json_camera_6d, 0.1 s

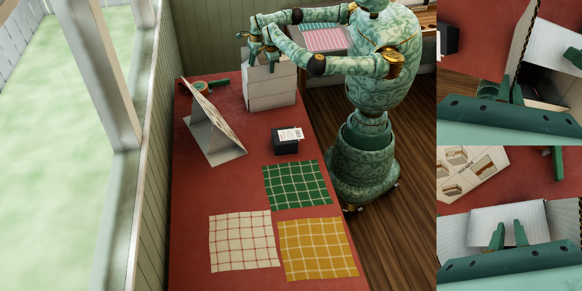R 173 -431 2013, -12 83 54, -17 -55 81, 20. L 266 -377 1925, 10 69 72, -18 -70 69, 3. Base. Camera 1353, -11 -71 -70
{"right": {"position": [0.173, -0.431, 2.013], "rotation": [-0.978, 0.000, -0.207, -0.173, -0.553, 0.815], "gripper": 0.020}, "left": {"position": [0.266, -0.377, 1.925], "rotation": [-0.978, 0.200, -0.055, -0.182, -0.699, 0.691], "gripper": 0.003}, "base": [0.000, 0.000, 0.000]}

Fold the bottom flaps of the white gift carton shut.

{"right": {"position": [0.174, -0.425, 2.020], "rotation": [-0.981, 0.012, -0.194, -0.169, -0.548, 0.819], "gripper": 0.021}, "left": {"position": [0.265, -0.377, 1.925], "rotation": [-0.977, 0.206, -0.060, -0.190, -0.698, 0.691], "gripper": 0.000}, "base": [0.000, 0.000, 0.000]}
